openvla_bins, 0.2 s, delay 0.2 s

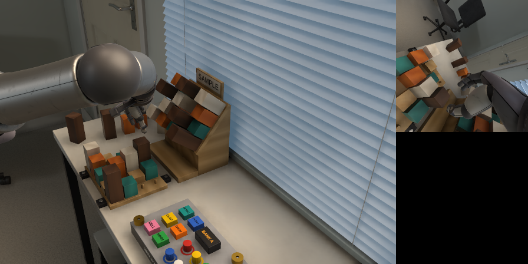R -158 -19 1030, 17 78 60, -53 -44 73, 43, tips 13 11 104, 20 67 105, 5 67 106, -8 34 55. Base. Camera 1390, 0 -86 -51

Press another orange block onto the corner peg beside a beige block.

129 128 127 128 128 128 136 128 128 128 128 128 128 128 128 128 128 128 128 129 142 128
